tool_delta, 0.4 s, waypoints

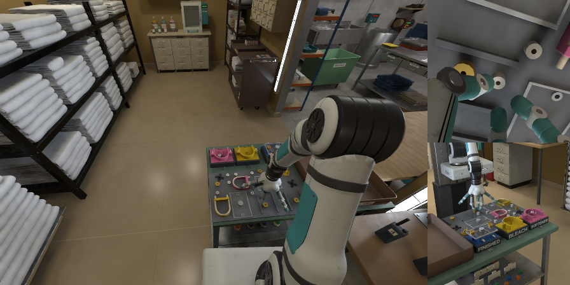R 257 764 421, 0 100 0, 52 0 85, 26, tips 0 -21 147, 113 -36 129, 13 17 147, -13 17 147, -113 -37 129. Base. Camera 1674, 0 70 72, 100 0 0

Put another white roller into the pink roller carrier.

R500499532500500501487t500507499i500500500m496495500r504495499l500500501 B500500500
